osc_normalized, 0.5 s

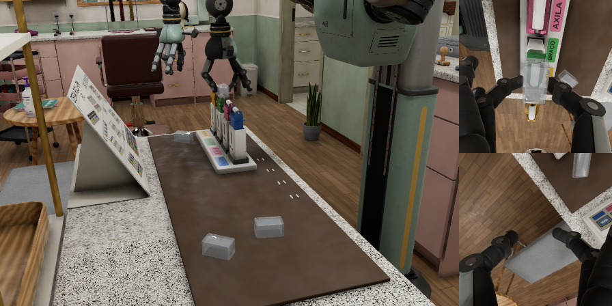R 564 -298 980, 0 0 -100, 59 81 1, 45, tips 0 -32 145, 23 99 132, 0 30 147, -23 103 129. L 461 -60 957, 0 0 -100, 100 -2 0, 24, tips 0 21 144, 23 -78 145, 0 -21 146, -23 -78 145. Base. Camera 757 1137 1231, -24 -90 -37, -96 26 -3

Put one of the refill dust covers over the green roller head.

[0.000, 0.000, 0.000, 0.000, 0.000, 0.000, 0.28, 0.000, 0.000, 0.000, 0.000, 0.000, 0.000, 0.000, 0.000, 0.000, 0.000, 0.000, 0.000, 0.000, 0.000, -0.139, 0.000, 0.000, 0.000, 0.86, 0.000, 0.000, 0.000, 0.000, 0.000, 0.000, 0.000, 0.000, 0.000, 0.000, 0.000, 0.000, 0.000, 0.000, 0.000]
